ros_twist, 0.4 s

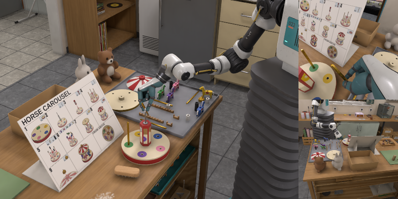R 485 -358 915, 30 42 -86, 72 -69 -9, 0, tips 15 39 125, 16 56 126, 7 45 63, -10 42 56, -22 42 51. Base. Camera 1153 892 1860, -41 -74 -54, -88 48 0

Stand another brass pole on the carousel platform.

twist: {linear: {x: 0.069, y: 0.055, z: 0.041}, angular: {x: 0.47, y: -0.51, z: 0.15}}
gripper: {position: 0.000}
thumb: {thumb_x: 0.000, thumb_y: 0.000, thumb_z: 0.000}
index: {index_x: 0.000, index_y: 0.000, index_z: 0.000}
middle: {middle_x: 0.000, middle_y: 0.000, middle_z: 0.000}
ring: {ring_x: 0.000, ring_y: 0.000, ring_z: 0.000}
little: {little_x: 0.000, little_y: 0.000, little_z: 0.000}
cmd_vel: {linear: {x: 0.000, y: 0.000}, angular: {z: 0.000}}
